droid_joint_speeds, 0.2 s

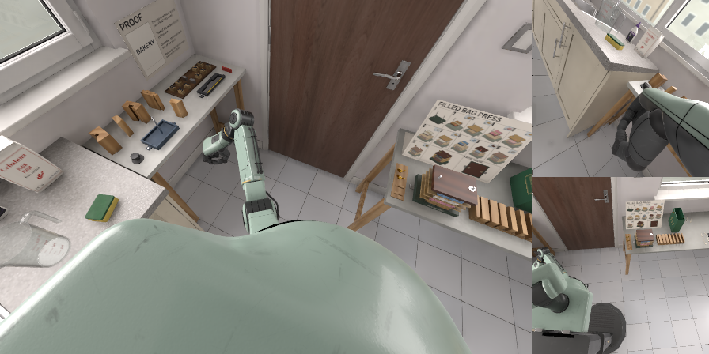R joints -46 29 81 39 -101 -72, 376 496 884, -2 3 -100, -62 78 3, 0, tips 22 48 128, 25 63 131, 8 53 78, -13 51 69. Torso joints 649. Base. Head 34 60. Camera 85 38 1613, 42 28 -86, 56 -83 0

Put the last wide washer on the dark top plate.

[0.00, -0.01, -0.03, -0.01, 0.03, -0.03, 1.00, 0.000, 0.000, 0.000, 0.000, 0.000, 0.000, 0.000, 0.000, 0.000, 0.000, 0.000, 0.000, -0.091, 0.000, 0.000, 0.00, 0.00, 0.00]
